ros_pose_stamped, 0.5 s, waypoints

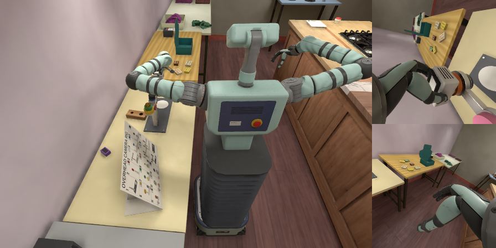R 413 -294 1168, -5 40 -91, 99 13 0, 71, tips 13 -3 105, 17 81 105, 3 81 105. L 523 448 1040, 4 48 -88, -99 11 1, 51, tips 13 -8 104, 17 -72 106, 3 -72 106. Base. Camera -711 260 1762, 71 0 -70, -1 -100 -1
right_pose: {position: {x: 0.4126, y: -0.2935, z: 1.1677}, orientation: {x: -0.646, y: -0.735, z: -0.138, w: 0.154}}
right_gripper: {position: 0.0714}
right_thumb: {thumb_x: 0.0127, thumb_y: -0.0029, thumb_z: 0.1045}
right_index: {index_x: 0.0173, index_y: 0.0813, index_z: 0.1052}
right_middle: {middle_x: 0.0032, middle_y: 0.0809, middle_z: 0.1054}
left_pose: {position: {x: 0.5226, y: 0.4482, z: 1.0400}, orientation: {x: -0.645, y: 0.722, z: 0.170, w: 0.183}}
left_gripper: {position: 0.0515}
left_thumb: {thumb_x: 0.0131, thumb_y: -0.0082, thumb_z: 0.1043}
left_index: {index_x: 0.0169, index_y: -0.0721, index_z: 0.1055}
left_middle: {middle_x: 0.0034, middle_y: -0.0723, middle_z: 0.1057}
base: {forward: 0.0000, left: 0.0000, turn_left: 0.000}

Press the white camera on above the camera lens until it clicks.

right_pose: {position: {x: 0.4125, y: -0.2937, z: 1.1672}, orientation: {x: -0.646, y: -0.735, z: -0.138, w: 0.154}}
right_gripper: {position: 0.0717}
right_thumb: {thumb_x: 0.0128, thumb_y: -0.0031, thumb_z: 0.1045}
right_index: {index_x: 0.0172, index_y: 0.0815, index_z: 0.1052}
right_middle: {middle_x: 0.0033, middle_y: 0.0816, middle_z: 0.1054}
left_pose: {position: {x: 0.5229, y: 0.4472, z: 1.0360}, orientation: {x: -0.645, y: 0.721, z: 0.173, w: 0.185}}
left_gripper: {position: 0.0367}
left_thumb: {thumb_x: 0.0150, thumb_y: -0.0501, thumb_z: 0.0904}
left_index: {index_x: 0.0166, index_y: -0.0446, index_z: 0.1006}
left_middle: {middle_x: 0.0036, middle_y: -0.0563, middle_z: 0.1018}
